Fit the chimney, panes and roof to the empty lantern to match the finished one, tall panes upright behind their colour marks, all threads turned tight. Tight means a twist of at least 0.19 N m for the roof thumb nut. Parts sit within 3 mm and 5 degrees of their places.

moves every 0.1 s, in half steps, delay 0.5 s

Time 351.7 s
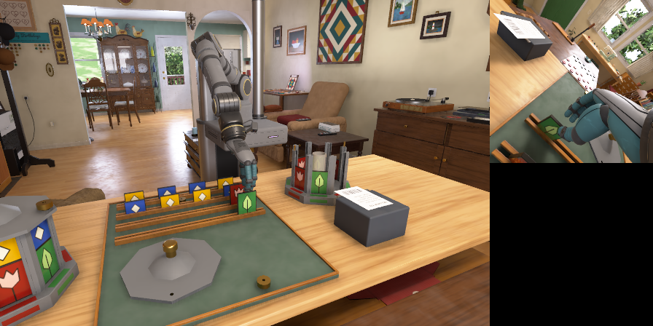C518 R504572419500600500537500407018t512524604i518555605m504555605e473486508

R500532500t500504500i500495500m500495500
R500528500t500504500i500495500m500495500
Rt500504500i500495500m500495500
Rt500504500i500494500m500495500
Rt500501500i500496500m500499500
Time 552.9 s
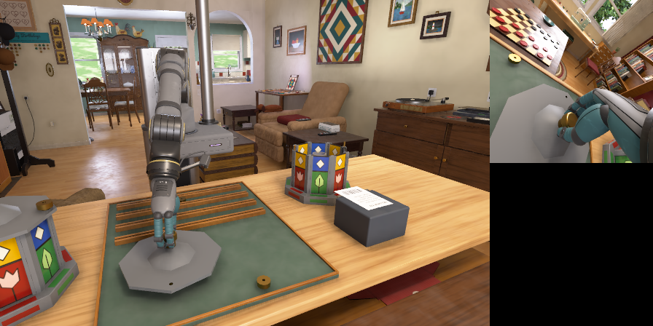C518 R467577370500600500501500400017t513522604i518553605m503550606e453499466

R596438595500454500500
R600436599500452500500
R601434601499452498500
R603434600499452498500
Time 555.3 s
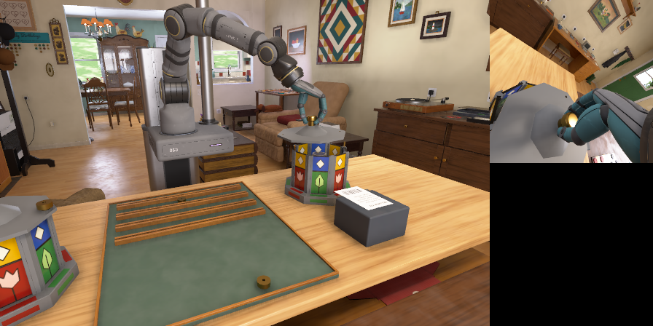C518 R552537453503600496599496483016t513522604i518552605m504550606e457468492

R503520505
R498514501
hold
hold
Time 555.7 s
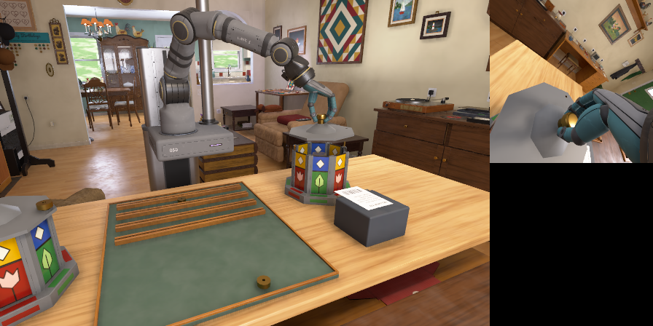C518 R560538461503600496600496496016t513522604i518552605m504550606e462471490

hold
hold
hold
hold
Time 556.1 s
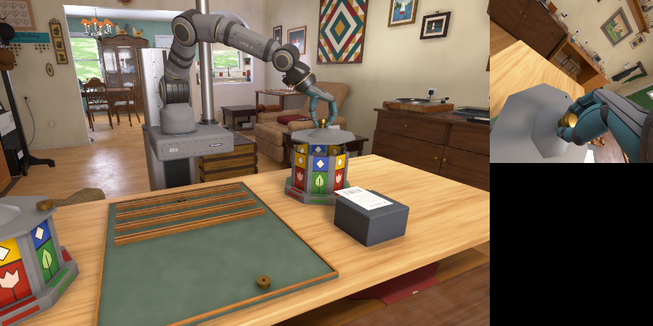C518 R561542462504600496600496498016t513522604i518552605m504550606e463472489

hold
hold
R495502498500498504500
R492508497499496507500
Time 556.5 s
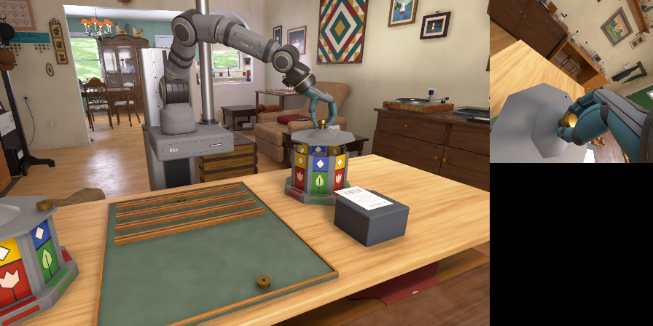C518 R561542462504600496600496498016t513522604i518552605m504550606e463472489

R492512497
R496512500498498505500
R498510501
R498510501
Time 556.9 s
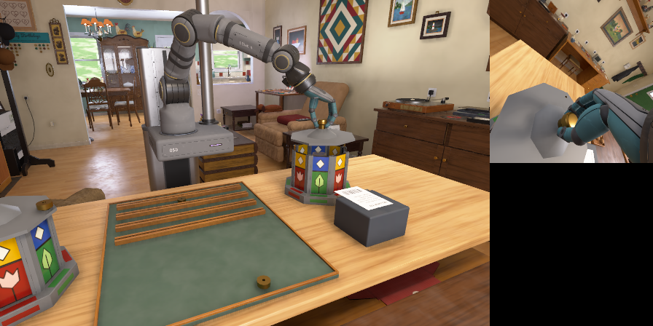C518 R561542462504600496600496498016t513522604i518552605m504550606e463472489

R497510499
R497510499
R497510499
R497508499
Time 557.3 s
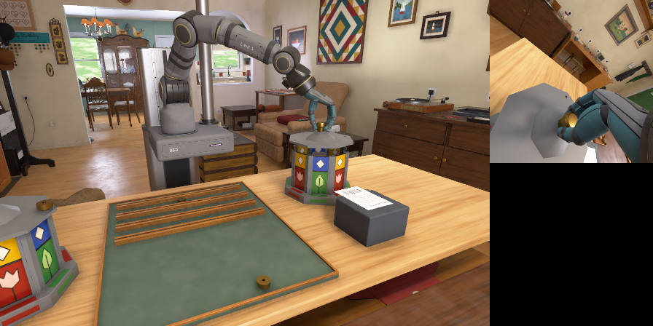C518 R560544462501600495600499499016t513522604i518552605m504550606e464473489

R497504499
Ri500496499
hold
hold
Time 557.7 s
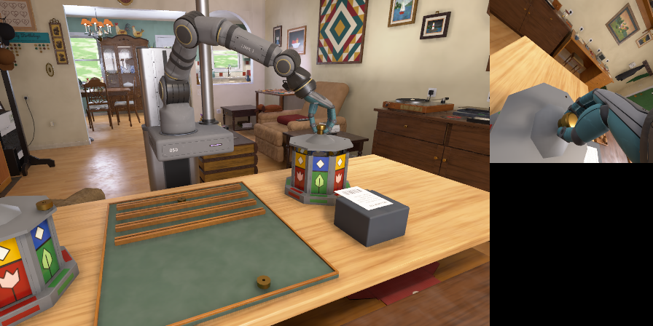C518 R560546462500600495600500499016t513522604i518552605m504550606e465474488

R497502499
R499506498
R499512498
R499512498
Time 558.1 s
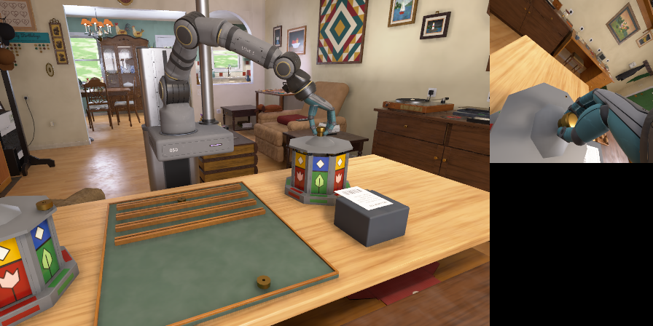C518 R560547462500600495600500499016t513522604i518553605m504550606e465474488

R498510501
hold
hold
hold
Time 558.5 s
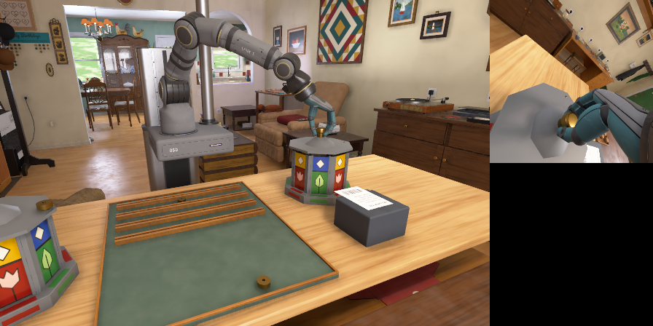C518 R560548462500600495600500499016t513523604i518553605m504550606e465474488

R497498499m500496498
Rt500505499i500502501m499498499
Rt499494502i501513503m499508502
Rt499480501i501528501m500520502
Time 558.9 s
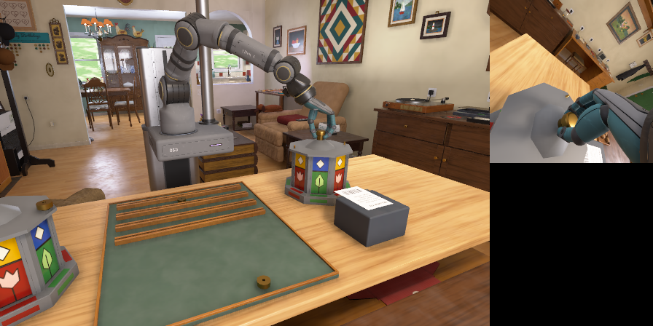C518 R560550462500600495600500499016t513523604i518553605m504550606e466475487

Rt499470499i501527499m501531501
Rt500474498i501523497m502531499
hold
Rt501492498i501507498m501511497
Rm501504498
hold
R499492498
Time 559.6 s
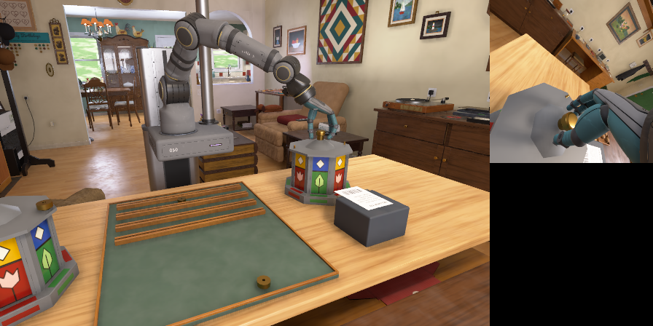C518 R560550462500600495600499499053t512507606i519576607m503568608e465475487

R499480498
R499460498
R496444497500502500500t500507501i500494501m500497500
R493440490499506498500t500513501i500488501m500491500
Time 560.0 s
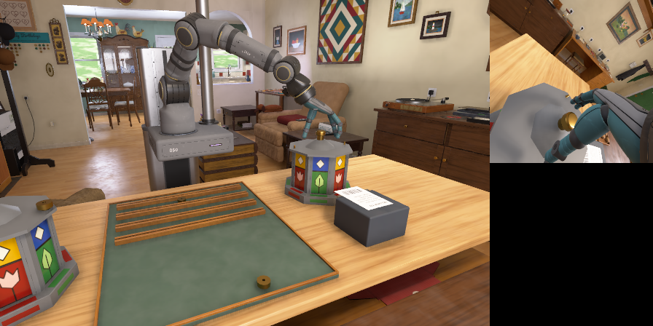C518 R560550462500600495600500499081t513490603i520589604m505589605e465475487

R487446480498512496500t500516501i500485501m500487500
R479462464496518493500t500513500i500487500m500487500
R472478449497526490500t500512500i500488500m500488500
R464494433496534488500t500507500i500490500m500488500
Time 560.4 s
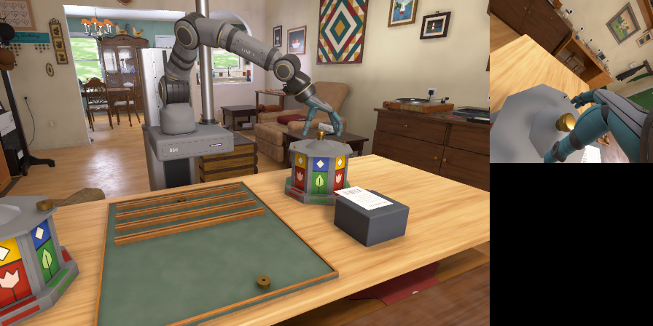C518 R560548462500600495600499499081t513489603i520589604m506589605e465474488

R459504420496542484500t500507500i500495500m500490500
R454508411495546482500i500496500m500495500
R451510404496550479500t500501500i500499500m500501500
R447510401496550479500t500505500i499496500m500499500
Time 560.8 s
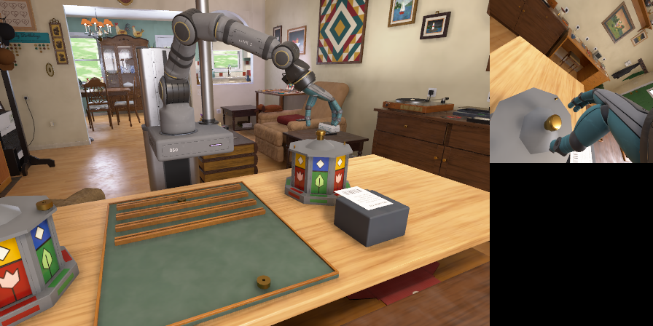C518 R559540459502600494600498495058t513505605i520574605m505577605e463471490

R447512401498552479500t499500500i500499500m500499500
R447512401498552479500t500504500i500498500m500497500
R447512401500552478500t500499500i500501500
R447512401500550478500m500499500
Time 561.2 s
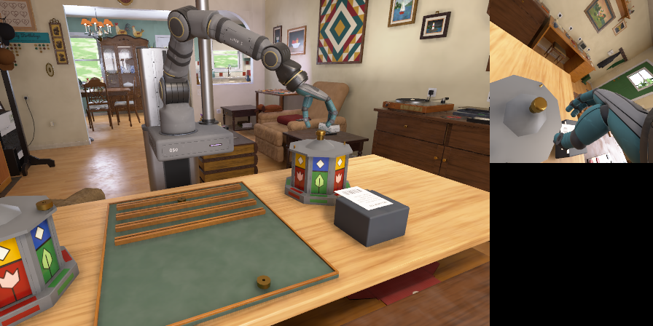C518 R554540449508599491596490475039t513513604i520565605m505565605e460469491

R447512401502550477500t500499500
R447512401503550476500
R447512401503550476500
R447512401505550475500
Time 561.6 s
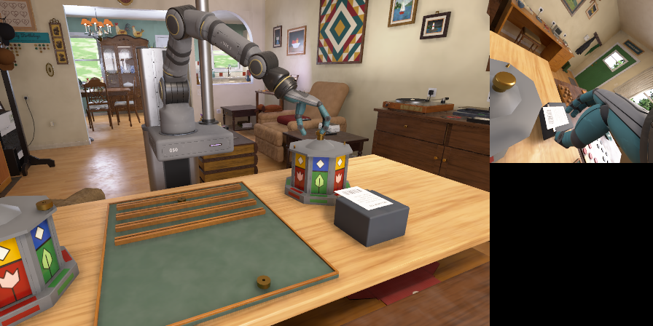C518 R547541433516598487585480451036t513515605i520563605m505564605e458468492

R447512401505548475500
R448514403507548474500
R447514401507548474500
R449512400509548473500
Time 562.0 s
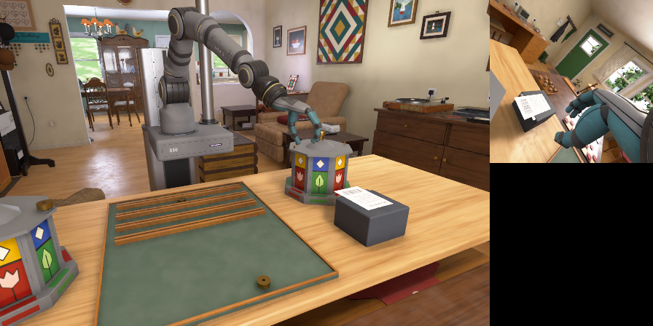C518 R540543418524596483566472430036t513515605i520563605m505563605e460469491

R449512400509548473500
R449512400510548472500
R448512403510546472500
R448512403512546471500
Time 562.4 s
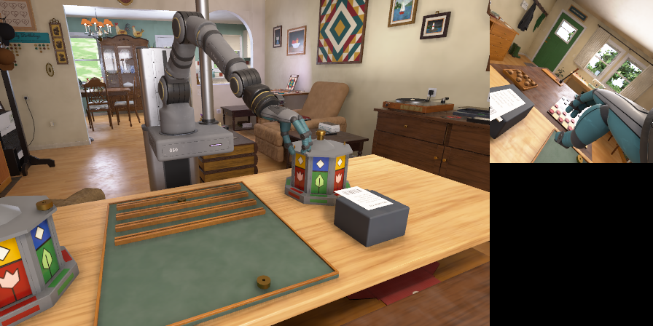C518 R532545403531593479541467415036t513515605i520563605m505563605e463473488

R448512403512544471500
R448514403514544470500
R452512406514542470500
R456510415512538471500
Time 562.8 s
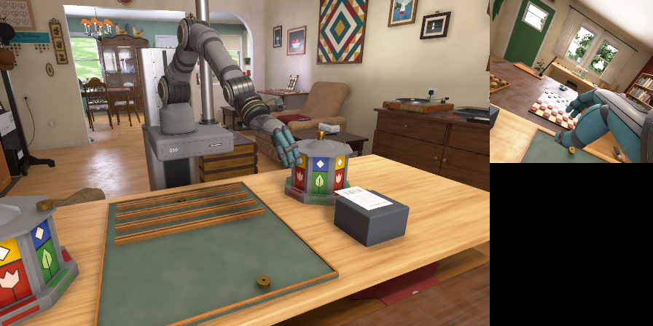C518 R525547387538589475513468406036t513515605i520563605m505563605e467479484

R463508424511534474500
R469508440510526479500
R476508454508520485500
R485512472504514491500
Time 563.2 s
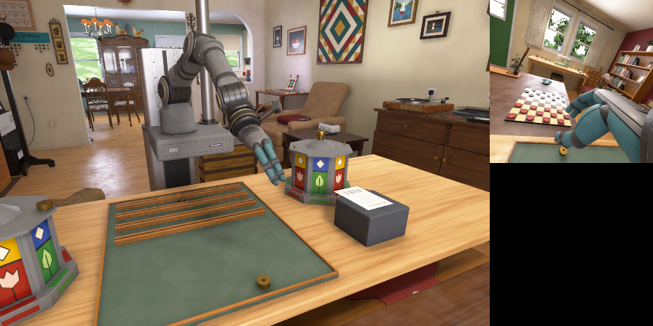C518 R517549372545585472486475404036t513515605i520563605m505563605e472489479

R492514484504508494500
hold
hold
R497502499
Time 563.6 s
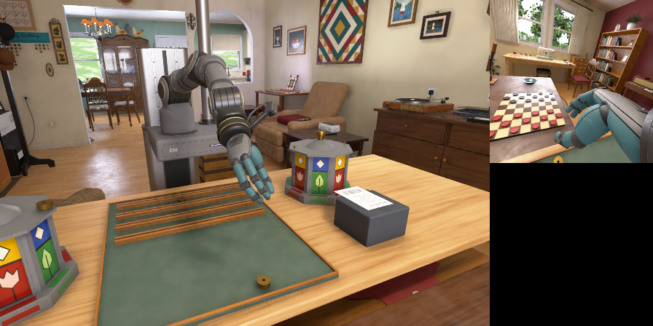C518 R511551359551580468465486407036t513515605i520563605m505563605e472504473

hold
hold
hold
hold
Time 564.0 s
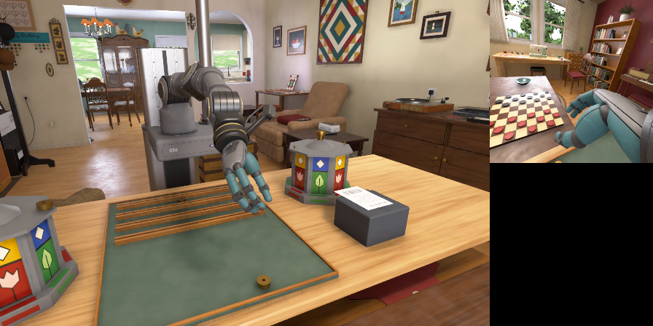C518 R510552356553578467459490409036t513515605i520563605m505563605e470511470

R500506500e500508500
R500520500e500520500
R500538500e500536500
R498554501e500550500
R497560499e500558500
R497560499e500558500
R500554500e500554500
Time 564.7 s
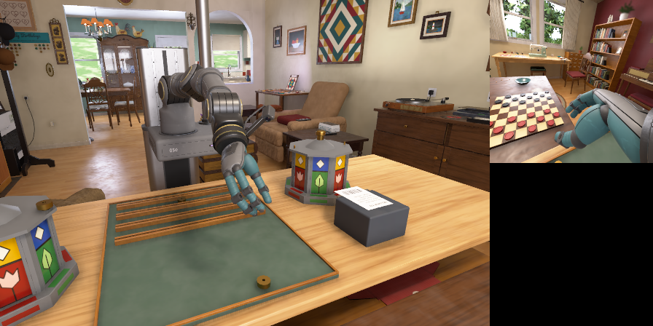C518 R509553355553578467459490409036t513515605i520563605m505563605e470512470

R500552500e500552500
R500548500e498550501
R498548501e500550500
R498552501e500554500
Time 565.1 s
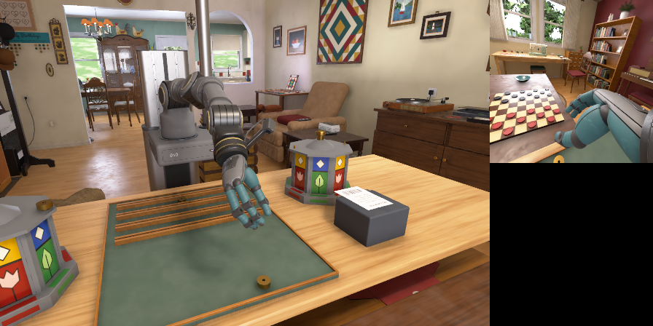C518 R509560356553578468459490409036t513515605i520563605m505563605e470518470

R498558501e500560500
R500560500e500562500
R499558498e499562498
R497550499e500552500
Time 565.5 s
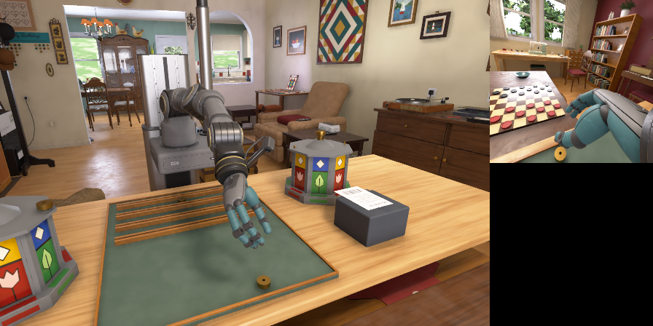C518 R510569355553578467459490409036t513515605i520563605m505563605e470526470

R498536501e501544502
Re500524500
hold
hold
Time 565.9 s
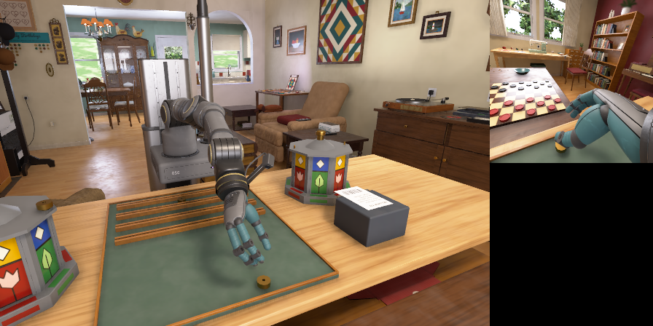C518 R510577356553578467459490409036t513515605i520563605m505563605e470535470

hold
hold
hold
R499506498
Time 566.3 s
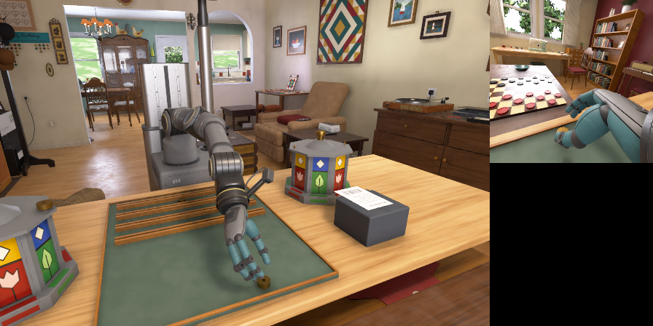C518 R509584356553578467459490409036t513515605i520563605m505563605e470542470

R499514498t500503500i500497500m500498500
R499526498t500505500i500495500m500495500
R500532500t500505500i500495500
R500532500t500505500i500495500m500495500
R500528500498500501500t500504500i500495500m500495500
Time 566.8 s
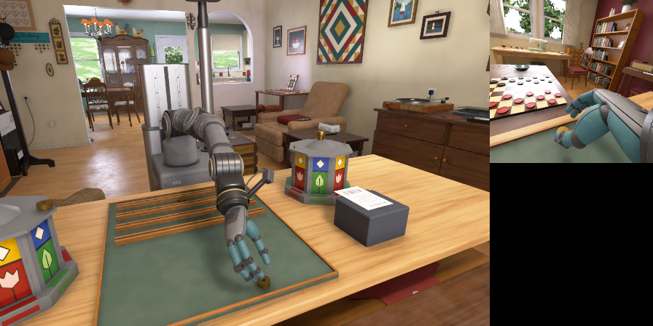C518 R510584356553578467459490409036t513515605i520563605m505563605e470543470

Rt500504500i500495500m500495500
Rt500505500i500495500m500495500
Rt500502500i500495500m500498500
Rt499501500i500498500
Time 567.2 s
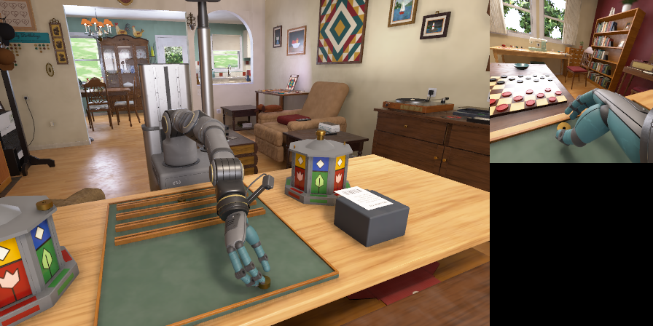C518 R510588355553578467459490409027t513519605i520559605m505559605e469545469

Rt500507498i500498499m500497499
Rt501514496i499495498m500494498
Rt501518494i499493497m499492496
Rt501516495i499494498
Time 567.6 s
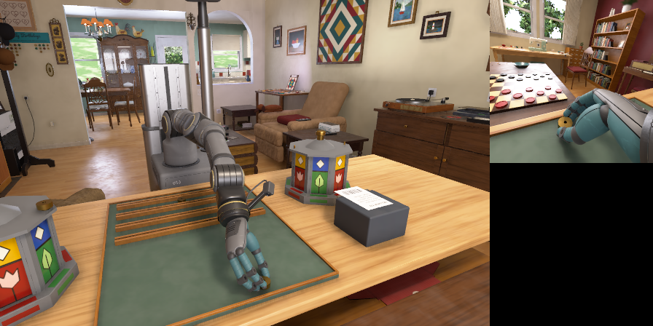C518 R510590355553578467459489409019t513522605i520553606m505555605e469547469

Rt500515495m499490496
hold
Ri499494498
R500496500
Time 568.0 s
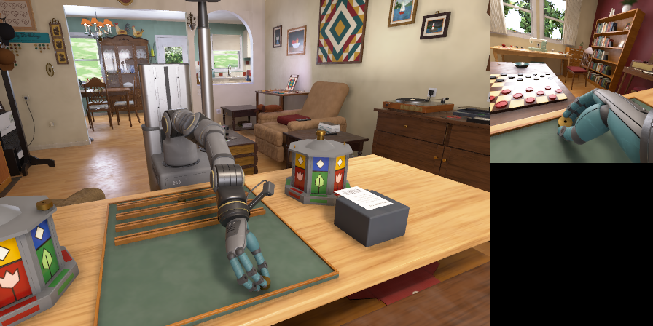C518 R510590355553578467459489409015t514525604i520551605m506555606e469547469

R500490500
R498480501
R496470506
R490468516
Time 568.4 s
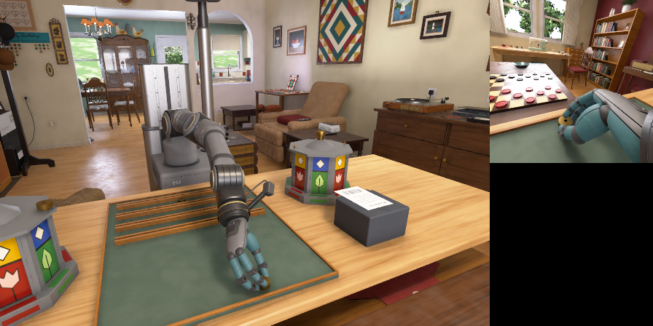C518 R510590355553578467459489409014t514526604i520551605m504554605e469547469

R486466530
R480466549
R474464563t499514496
R470460581
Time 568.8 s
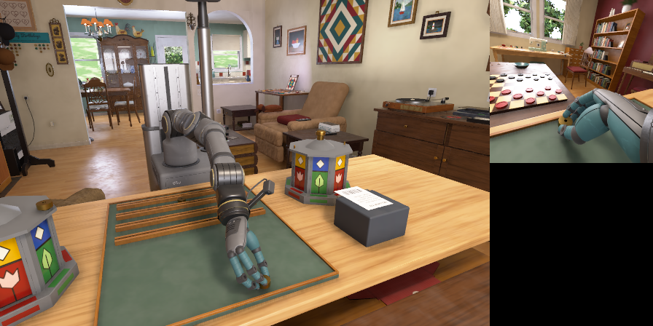C518 R510589355553578467459489409014t514526604i520551605m504554605e470546469

R466456592
R463452600
R463452600
R464456593
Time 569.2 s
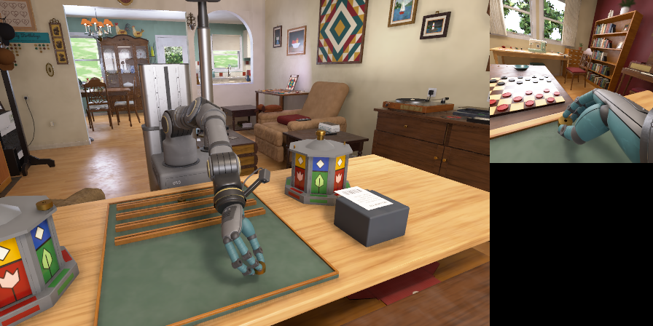C518 R507584360553578466459489410014t514526604i520551605m504554605e472535473

R466460583
R472466568
R476472555
R480480540
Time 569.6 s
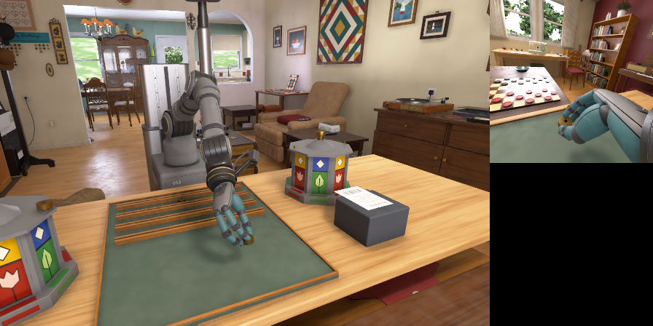C518 R502577373553578466459488410014t513526604i520551605m504554605e470516481

R487486527
hold
hold
R496498502
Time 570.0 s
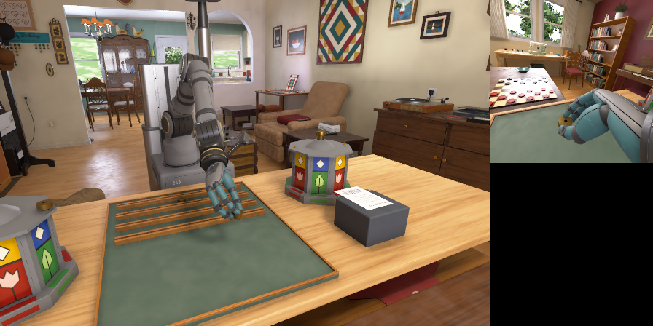C518 R497571386553578466459489409014t513526604i520551605m504554605e464502491

hold
hold
hold
hold
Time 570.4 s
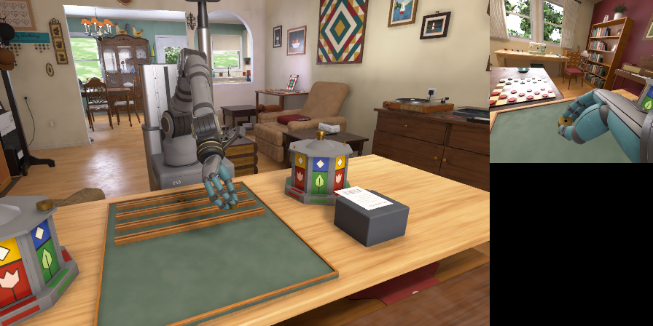C518 R496569390553578467459489409014t513526604i520551605m504554605e462498496

R499492498e500492500
R499478498e500480500
R499460498e500462500
R500444500e502448504
R500432500e503440505
R500430500e503438505
R500432500e502438504
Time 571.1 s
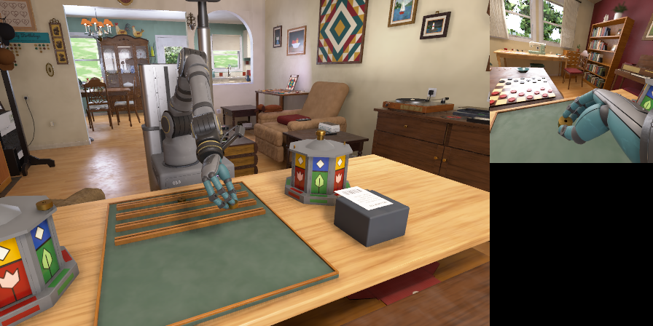C518 R495568390553578467459489409014t513526604i520551605m504554605e462498496

R497438499t499514496i498493498m501490496e500440500
R497438499e500440500
R497442499e500442500
R498442501e500442500
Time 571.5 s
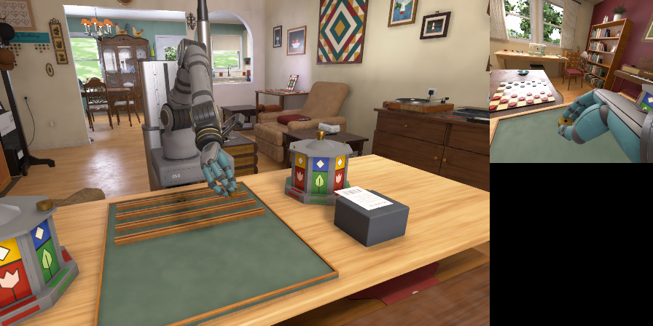C518 R495560390553578467459489409014t513526604i520551605m504554605e462491496

R500444500e500442500
R500444500e499442498
R499450498e499444494
R497464499e499454494
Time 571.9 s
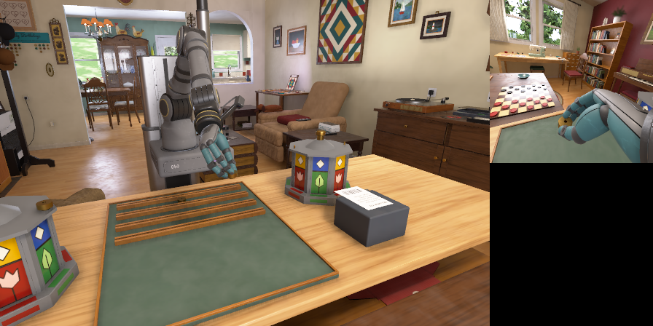C518 R495550390553578467459489409014t512525604i520550605m506554605e462482497

Re497472495
R500492500t502515495i499495498m499491496
hold
hold
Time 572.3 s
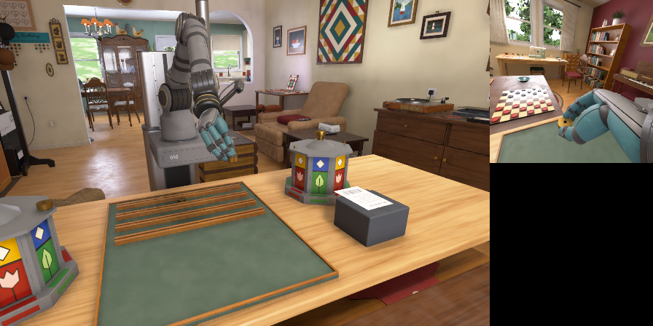C518 R495541390553578467459489409014t511525604i519550605m506554605e462473497

hold
hold
B500502500
Rt503515495 B500508500
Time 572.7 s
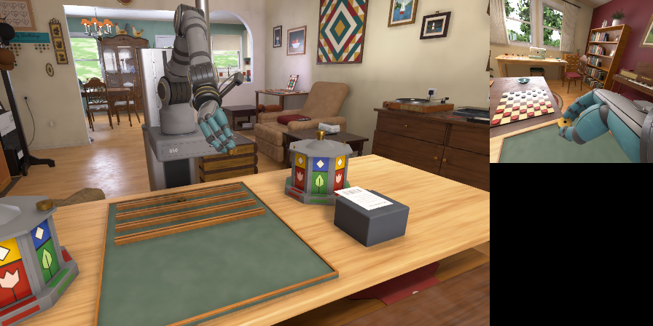C518 R495538390553578467459489409014t511525604i519550605m506554605e462467496

B500519500
B500530500
B500540500
B500549501
B500557501
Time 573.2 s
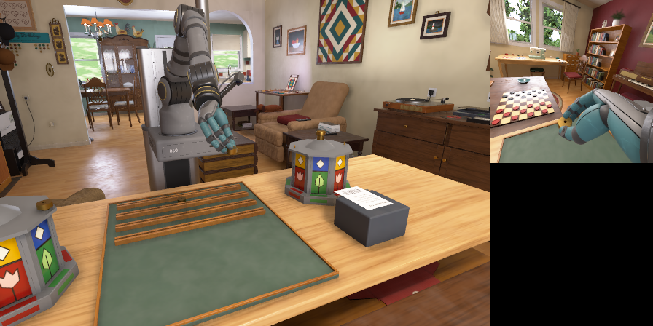C518 R495538390553578467459489409014t511525604i519551605m506554605e462468496

B500563501
B500568500
B499571500
B499573501
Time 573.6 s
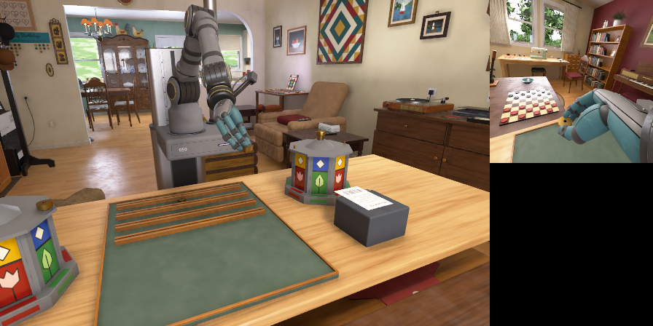C518 R505538394553578467459489409014t513526604i519551605m506554605e472467500

B500573501
B500571501
B500567500
B500562501
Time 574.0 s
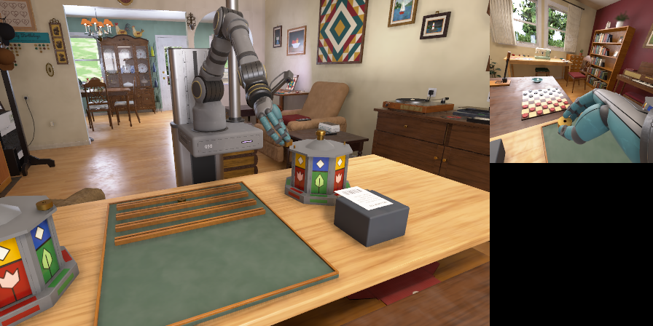C518 R528538404553578467459489409014t513526604i519551605m506554605e495467510

B500556501
B500548500
B500538500
B500528500
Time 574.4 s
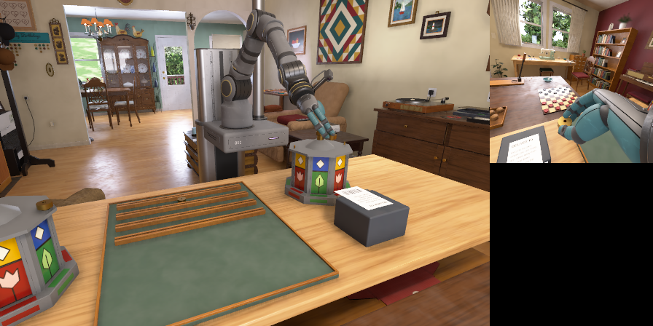C518 R556538416553578467460489409014t513526604i519551605m506554605e522467522

B500518500
hold
hold
hold
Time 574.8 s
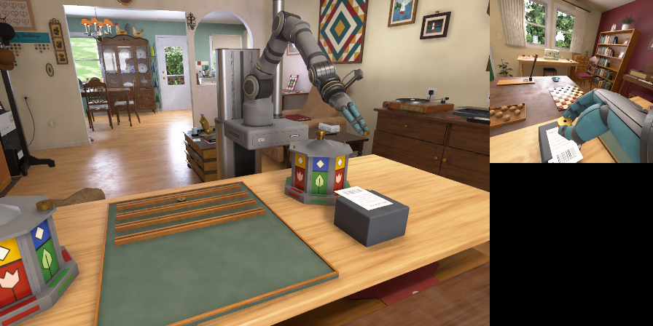C518 R578538426553578467460489409014t513526604i519551605m506554605e543467531

hold
hold
hold
hold
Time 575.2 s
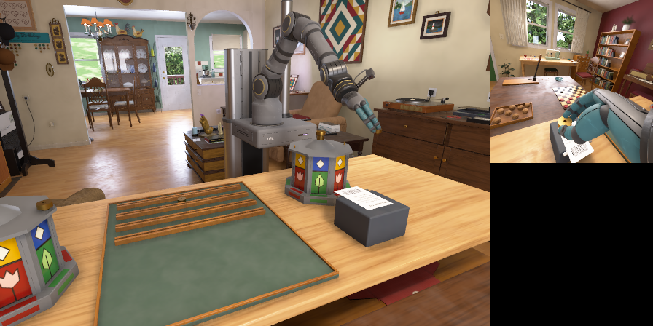C518 R585538429553578467460489409014t513526604i519551605m506554605e551467535

R496500500500498500500
R493500504499494503500
R485504506497488504500
R480502510496482506500
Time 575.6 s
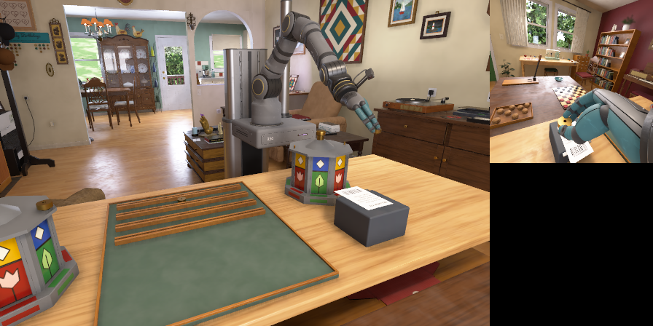C518 R585538429553578467460489409014t513526604i519551605m506554605e551467535

R472502515495474507500
R467500519491468509500t501514496i500493498m499490496
R460500523489460510500
R456500525488456511500
R453498526488452511500
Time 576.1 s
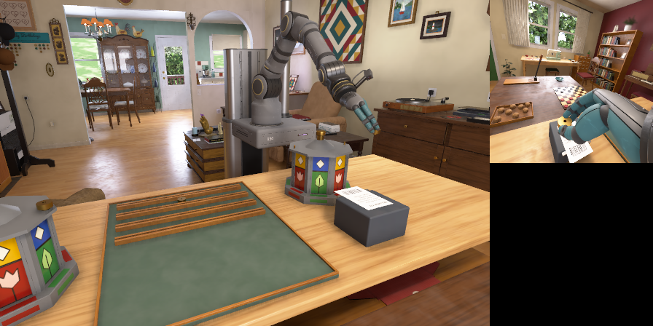C518 R584538429553579468462488408014t513526604i519551605m506554605e549467534

R453498526488452508500
R451498527488452506500
R448498529488452504500
R441496530488452504500
